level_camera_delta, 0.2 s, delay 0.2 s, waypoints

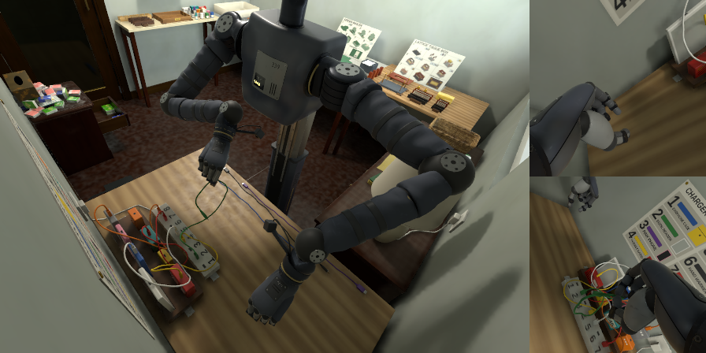R -88 587 515, -20 95 -23, -12 -26 -96, 0, tips 18 37 106, 19 52 108, 7 45 63, -10 43 56, -22 42 51. L 70 656 193, 0 100 1, 71 -1 70, 15, tips 15 -25 124, 15 -69 126, 6 -43 74, -10 -40 66, -21 -39 59. Base. Camera 856, 9 72 69, 99 -12 0

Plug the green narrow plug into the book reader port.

R476518536505517493501t500507497i501494496m500499501r500499501l501499501 L500499501t500500500i500500500m500499500r500500500l500500500 B500500499
